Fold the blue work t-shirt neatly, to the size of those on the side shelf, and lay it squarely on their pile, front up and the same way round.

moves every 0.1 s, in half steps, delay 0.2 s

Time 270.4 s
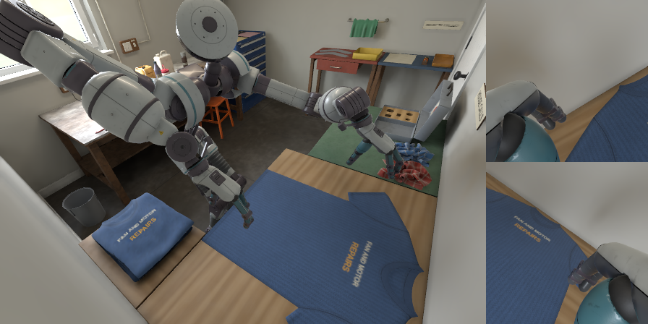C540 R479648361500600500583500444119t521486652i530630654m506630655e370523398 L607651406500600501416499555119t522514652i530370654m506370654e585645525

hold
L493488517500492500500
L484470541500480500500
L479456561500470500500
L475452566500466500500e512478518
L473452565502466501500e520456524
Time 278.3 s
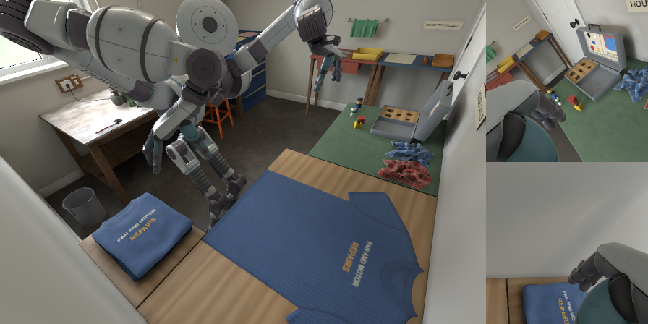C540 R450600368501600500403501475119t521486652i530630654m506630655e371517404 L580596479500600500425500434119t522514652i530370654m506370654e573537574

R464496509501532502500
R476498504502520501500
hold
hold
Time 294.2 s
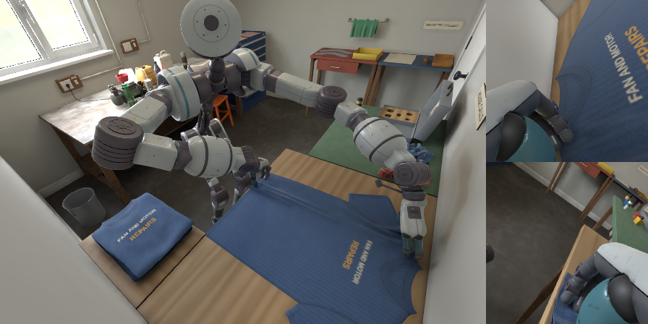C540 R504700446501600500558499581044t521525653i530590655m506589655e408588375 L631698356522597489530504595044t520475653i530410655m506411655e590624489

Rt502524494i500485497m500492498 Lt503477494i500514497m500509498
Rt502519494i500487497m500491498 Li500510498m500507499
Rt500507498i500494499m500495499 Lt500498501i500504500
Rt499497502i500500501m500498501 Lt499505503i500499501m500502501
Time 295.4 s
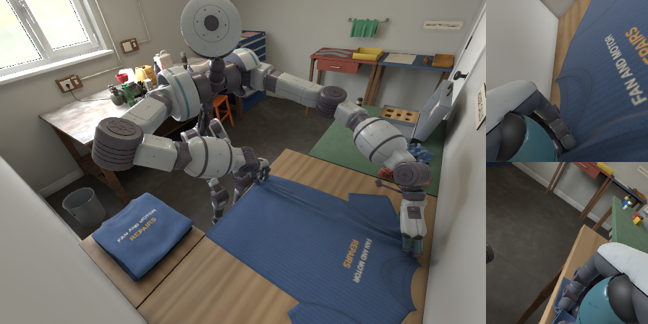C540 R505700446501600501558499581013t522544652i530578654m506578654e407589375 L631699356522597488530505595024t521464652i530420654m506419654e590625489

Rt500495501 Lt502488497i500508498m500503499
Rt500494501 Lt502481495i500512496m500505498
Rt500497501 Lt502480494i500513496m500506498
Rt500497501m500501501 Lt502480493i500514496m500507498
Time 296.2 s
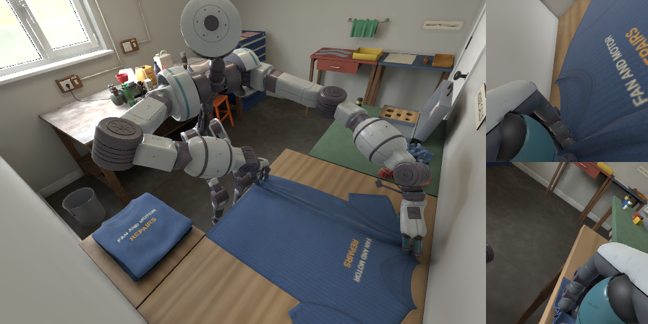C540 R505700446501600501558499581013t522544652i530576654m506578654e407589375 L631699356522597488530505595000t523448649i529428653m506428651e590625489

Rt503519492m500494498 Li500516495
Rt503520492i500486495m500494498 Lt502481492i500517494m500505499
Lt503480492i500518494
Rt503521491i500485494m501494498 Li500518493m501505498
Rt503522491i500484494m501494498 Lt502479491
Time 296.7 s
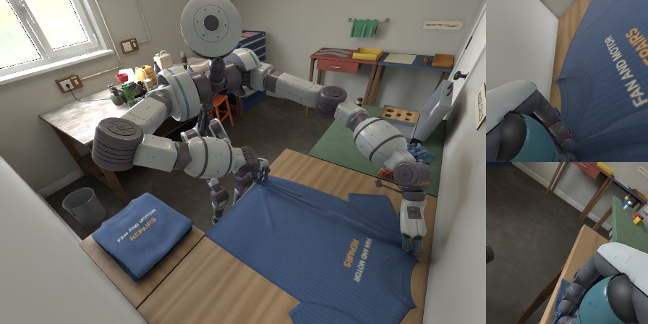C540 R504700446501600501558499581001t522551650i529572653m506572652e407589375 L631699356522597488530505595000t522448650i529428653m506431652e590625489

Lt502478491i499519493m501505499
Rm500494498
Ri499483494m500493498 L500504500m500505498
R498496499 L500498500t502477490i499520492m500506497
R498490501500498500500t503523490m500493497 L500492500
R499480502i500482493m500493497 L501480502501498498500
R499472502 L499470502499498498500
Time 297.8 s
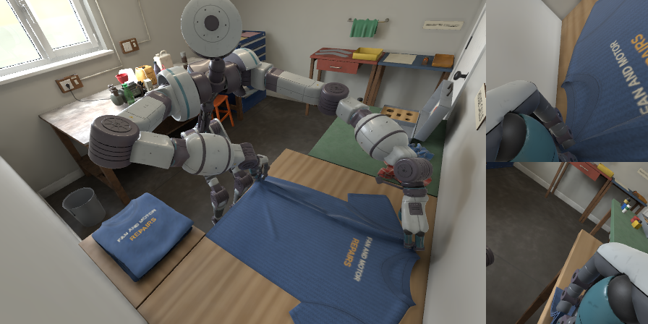C540 R504694446501600502557498582000t522551651i531572654m506570653e404587375 L631693357523596488529505595000t523448651i530428654m506432652e593621492

R504442507502500499500 L505440512
R502442509502500499500t503525489 L505440512499500498500
R502442509504498499500i500481492 L505440512499500498500
R504442509504498499500m501492496 L506442514499500496500
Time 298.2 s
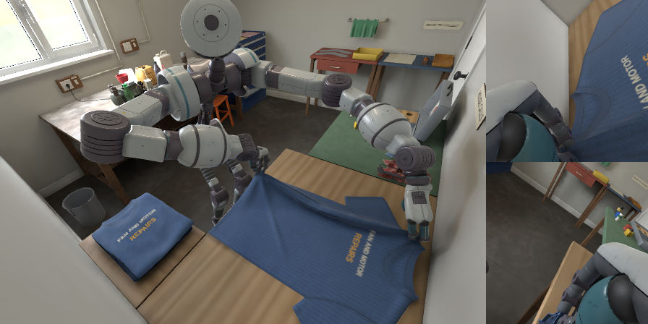C540 R505683447503600503557496582000t522551651i529571654m506570653e400582377 L632682358526596486529506595000t523448651i530428654m506432652e597613497

R505444512504498499500 L508442517497498497500e517462528
R507448512 L510446517497498497500e515462529
R504468507502500499500 L509466513
R503488503
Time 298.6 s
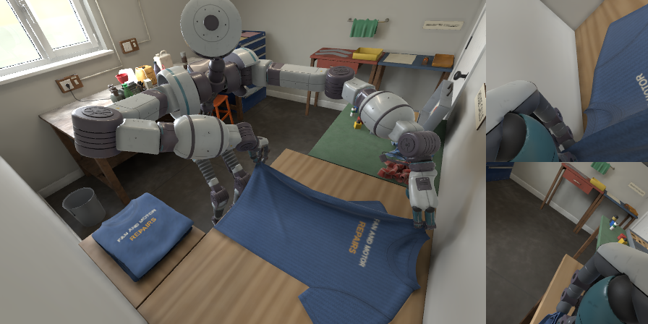C540 R506671449504600506556493582000t522551651i531571654m506570653e397579378 L633669361529595485529506595000t523448651i530428654m506432652e600606502

hold
hold
L500500500
hold
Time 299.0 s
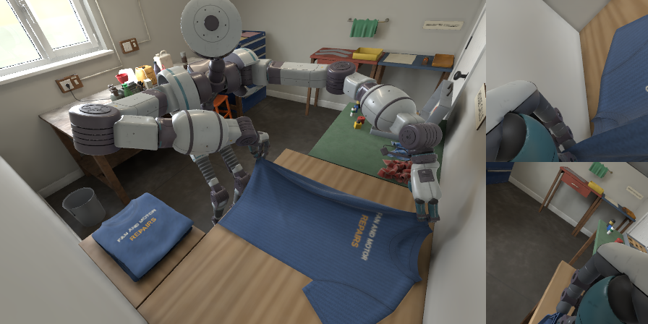C540 R506667451505600507556492582000t522551651i531571654m506570653e396578378 L635665363529594484528507596000t523448651i530428654m506432652e601603504

hold
hold
hold
hold
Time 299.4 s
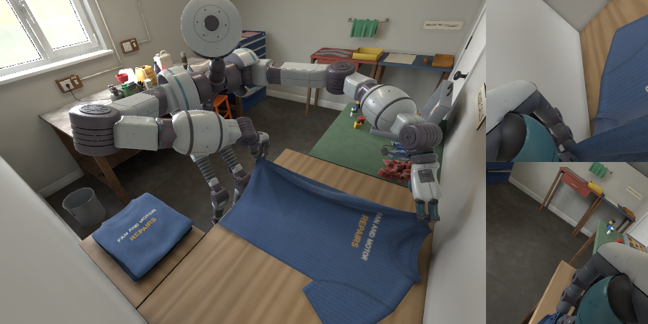C540 R506667451505600507556492582000t522551651i531571654m506570653e396578378 L635665363529594484528507596000t523448651i530428654m506432652e601603504

hold
hold
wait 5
R502478507501500498500 L506476508
R504454514502498499500 L512454518499500498500
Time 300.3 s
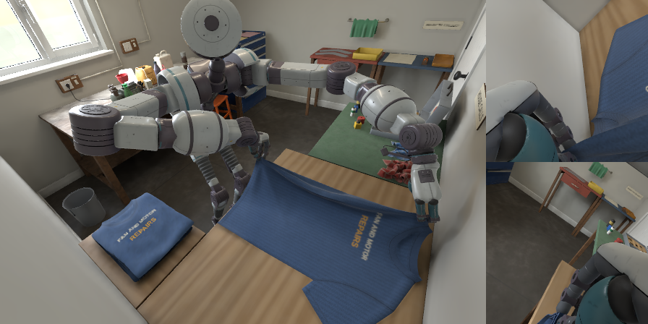C540 R506667450504600507556492582000t522551651i531571654m506570653e396578378 L635665363529594484528507596000t523448651i530428654m506432652e601603504

R507442519505498497500 L516438525497498495500
R509444519505498497500 L513444529e511466534
R510446517505498497500 L515444527499498498500e510464530
R510448517 L516446525499498498500e509470534
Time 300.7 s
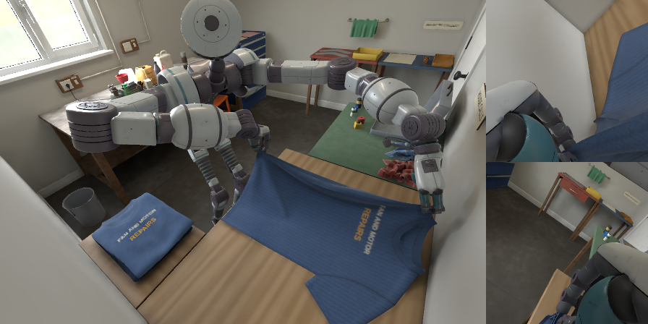C540 R508658453506599509555489582000t522551651i531571654m506570653e396576379 L637656366531593483528508596000t523448651i530428654m506432652e603599508

R510448517504498499500 L519446528499498498500e510472532
R509448519505498497500 L519448530499498498500e509476534
R511446520505498497500 L519444528497498497500e508470529
R509448519505498497500 L515448529499498498500
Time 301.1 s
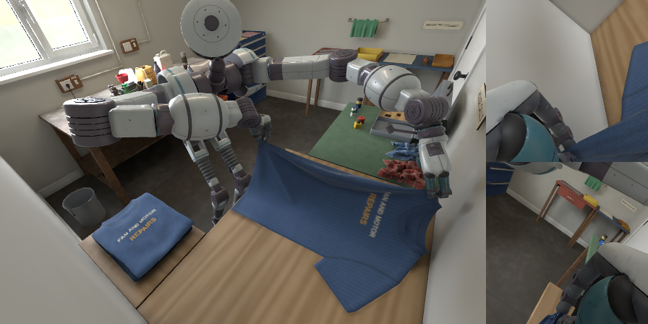C540 R510647457507599512554486583000t522551651i531571654m506570653e396573380 L640645372533593483527508596000t523448651i530428654m506432652e606593514

R509446519505498497500 L515442527499498498500
R507450519504498499500 L517448530499498498500
R510448517504498499500 L515448527499498496500
R512448518505498497500 L517446528499498496500
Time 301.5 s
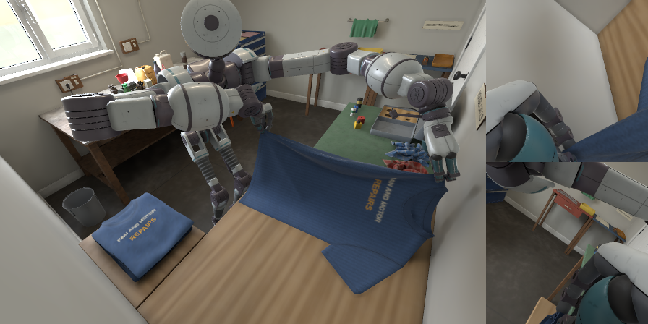C540 R512636461509598515553483583000t522551651i531571654m506570653e397570380 L644634378536592482525509596000t522448651i530429654m506432652e607587521

R509450519 L517446528499498498500e501472527
R507450519502498499500 L515448529499498498500
R509450519504496499500 L516448532497498495500
R511450520504496499500 L518446532
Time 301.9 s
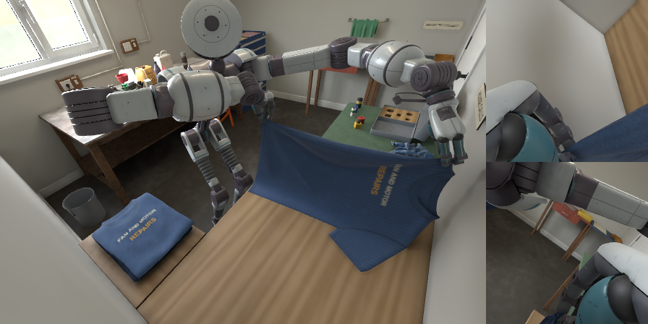C540 R514625465510598517551480583000t522551651i531571654m506570653e398566381 L648623383538591481524510596000t522448651i530429654m506432652e608583527

R511452520504496499500 L519448530499496498500
R511452520504498501500 L519452530499496498500
R511452520506498502500 L516450532499498496500e500478529
R511452520506496500500e521498498 L516448533499498496500e501476527
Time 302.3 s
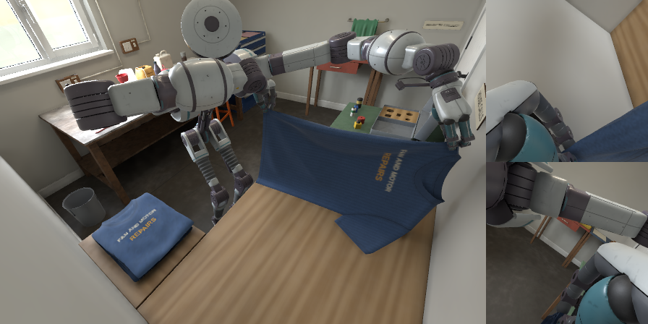C540 R516614469511597520549478584000t522551651i531571654m506570653e401563382 L651612390541589481523511597000t522448651i530429654m506432652e609579533

R509450519e524512494 L516448533499496498500e499478527
R510454517504498501500e524508496 L516452532499496498500e499484525
R510450517504498501500 L517450530497498497500i499520492e499482525
R509450519504496501500 L517446530497498495500
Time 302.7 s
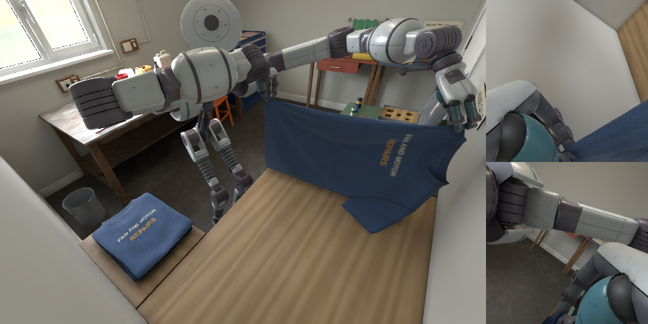C540 R519604473510597523547475585000t522551651i531571654m506570653e406562382 L655601397543588480521512597000t522448651i530429654m506432652e609575538

R509450519504496499500 L516448533499498496500
R507450519506496500500e525502501 L512448530499498496500t503476490
R506450516e528514495 L513446527499496496500m500506498
R507450512504498501500 L514446525499496496500
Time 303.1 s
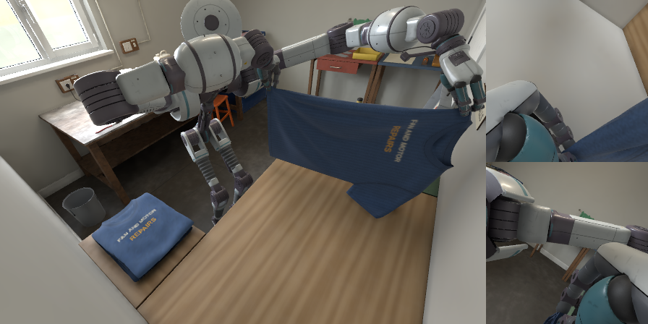C540 R521594477509596526545473585000t522551651i531571654m506570653e410559383 L658591403546586479520512597000t522448651i530429654m506432652e609571543

R507448512504496501500 L511446526497496495500i499521491
R506446514504496499500 L511446528t503476489m501506497
R504452514504498499500 L509450526497498497500e494478515
R501456511504498499500 L507456519499498496500e493480510
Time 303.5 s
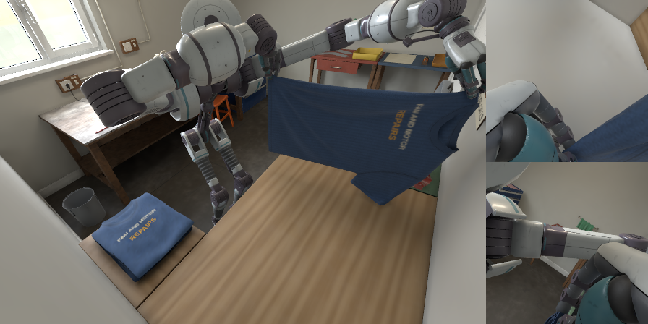C540 R522583479508595529543471585000t522551651i531571654m506570653e415560383 L661580408549585479518514597000t523448651i531429654m506433653e608568547

R500466506504498501500 L504462514499498496500e496486505
R501470504 L504470509e497492503
R503478503 L504476509499500498500e496488507
R501484504502498501500 L502482507e497492503
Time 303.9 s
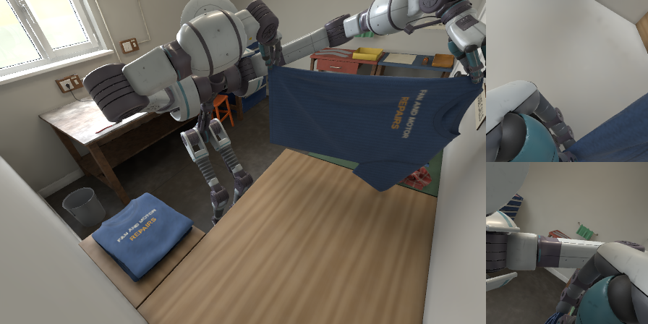C540 R522575482508595531542468585000t522551651i531571654m506570653e417557384 L662571413551583479517514597000t523448651i531429654m507433653e607565549

R499492504 L501490504
R500498500500500500500
hold
hold
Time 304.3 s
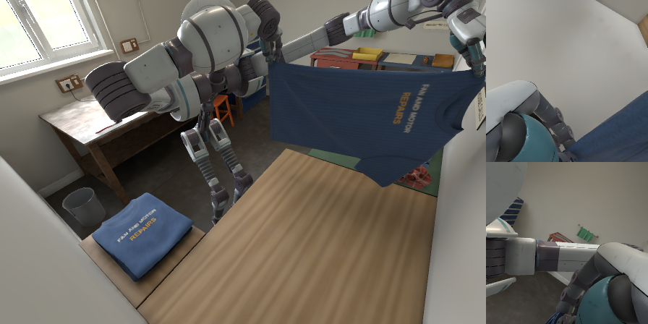C540 R523572483507594532542468585000t522551651i531571654m506570653e418556385 L663568414552583478518515597000t523448651i531429654m507433653e607563550

hold
hold
hold
hold
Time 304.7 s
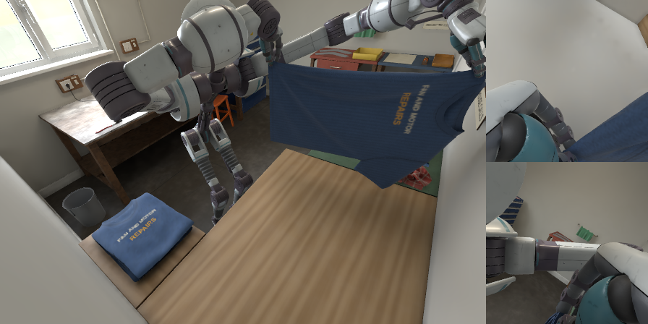C540 R523572482508595532542468585000t522551651i531571654m506570653e418556385 L663568414552583478518515597000t523448651i531429654m507433653e607563550

hold
hold
hold
hold
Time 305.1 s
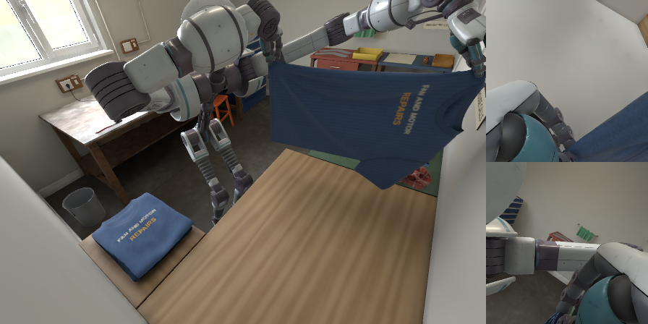C540 R523572482508595532542468585000t522551651i531571654m506570653e418556385 L663568414552583478518515597000t523448651i531429654m507433653e607563550

hold
hold
hold
hold
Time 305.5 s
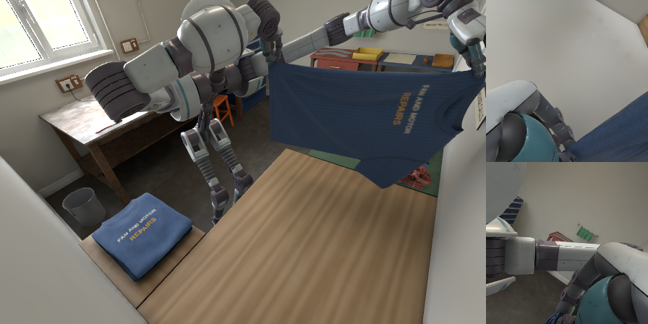C540 R523572482508595532542468585000t522551651i531571654m506570653e418556385 L663568414552583478518515597000t523448651i531429654m507433653e607563550

hold
hold
hold
hold
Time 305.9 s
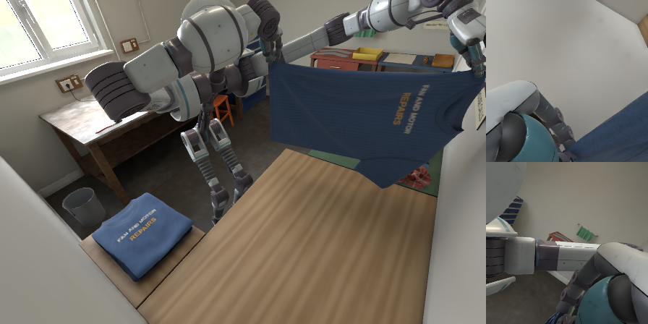C540 R523572482508595532542468585000t522551651i531571654m506570653e418556385 L663568414552583478518515597000t523448651i531429654m507433653e607563550

hold
R498502501 L497504497
R496508501500502500500 L494508492
R494514500 L489514487500502500500
R494518500500504500500 L486520484500504500500
R492522500500504500500 L481526478500504500500
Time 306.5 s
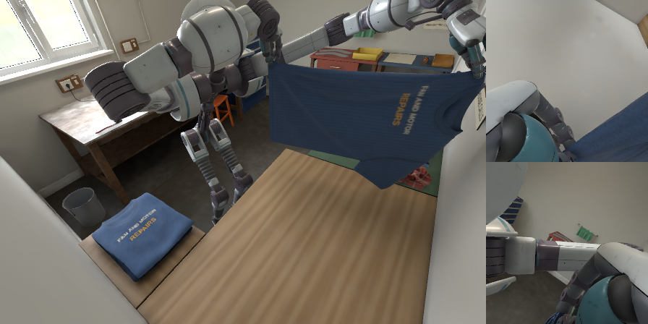C540 R523573482508595532542468585000t522551651i531571654m506570653e418556385 L662569413552583478518515597000t523448651i531429654m507433653e607564550

R490526499498506499500 L478528475500506500500
R488532499498506499500 L473532470500506500500
R485536496499506502500 L470538465500506500500
R485540494499506502500 L469542462500506500500e502510486
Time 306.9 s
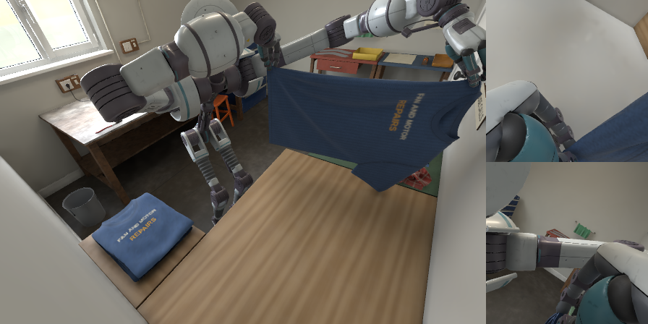C540 R521577482509595531545468584000t522551651i531571654m506570653e415557384 L659574409551583477520514597000t523448651i531429654m507433653e608566548

R486540490498506499500 L469542462498506499500e502506486
R484538489498506499500 L470542465500506500500
R484538489498506501500 L472544467500506500500
R484538489498506501500 L470540465500506500500
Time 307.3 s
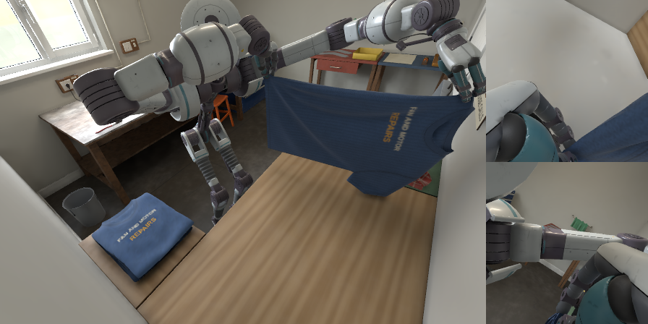C540 R518585481510595530549469582000t522551651i531571654m506570653e410559383 L652582401550583475525515596000t523448651i531429654m507433653e608567545

R485540487 L471540463500506500500
R485540486500504500500 L472542461500506500500
R486540484499506502500 L473544461498506499500e500510479
R484540483498506501500 L471542463
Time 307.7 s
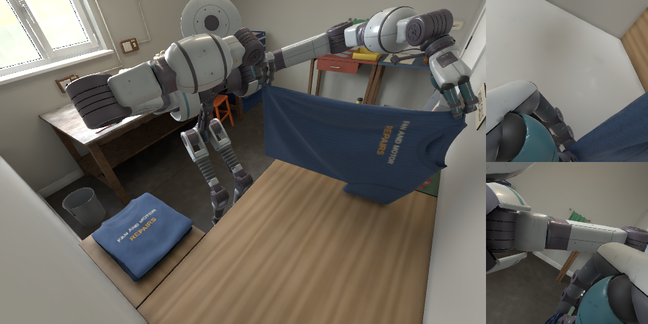C540 R515594479510595528552471580000t522551651i531571654m506570653e404562382 L646590394549583473528514595000t523448651i531429654m507433653e608571541

R483540481 L470542465500504500500
R481540478498502501500 L470542465500504500500
R480540474498502501500 L473544463
R479540471496502501500 L473544461498502501500
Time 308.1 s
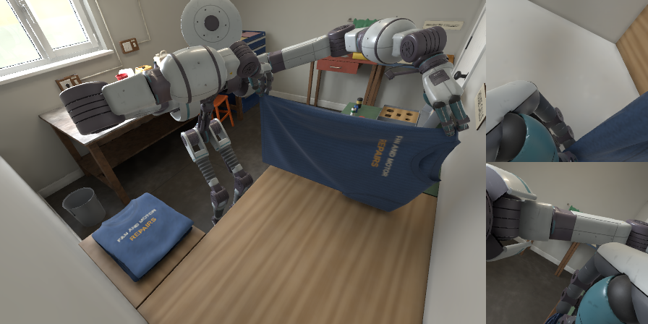C540 R512602475510596527555472579000t522551651i531571654m506570653e398565382 L640599386548583471531514594000t523448651i531428654m507433653e608573536

R478540469496502501500 L473544463e496506470
R476540468495502503500 L473540463
R474540468 L471540463500502500500
R474542466496500501500 L473544463
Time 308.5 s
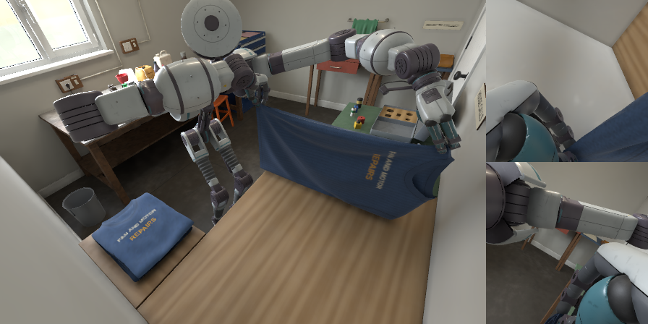C540 R508611469510596525556474578000t522551651i531571654m506570653e391570381 L635609378547583470533515593000t523448651i531428654m507433653e608576530

R475542462 L475546464
R474542459496500501500 L473544463498500499500
R472542461495500503500e460534501 L473542463e492508469
R472540461 L473544463498500499500e491508466
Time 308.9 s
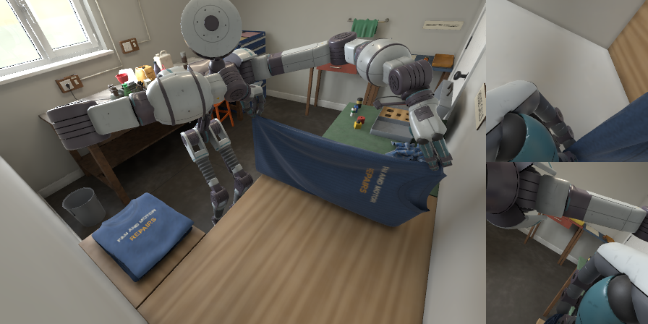C540 R502619462510597523557476579000t522551651i531571654m506570653e383576381 L629617371547583470533515593000t523448651i531428654m507433653e606578524

R473538463 L474538466
R482524476498500501500 L483528479
hold
R499500502
